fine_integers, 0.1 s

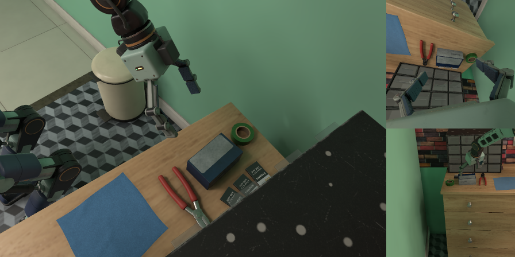R 413 -514 144, 14 -54 -83, 90 42 -13, 134. Camera 143 -766 661, 41 34 -84, 72 -69 7
41294,-51422,14397,13808,22709,-5695,13400

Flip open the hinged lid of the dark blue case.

41933,-53612,12497,15149,21101,-6323,13400
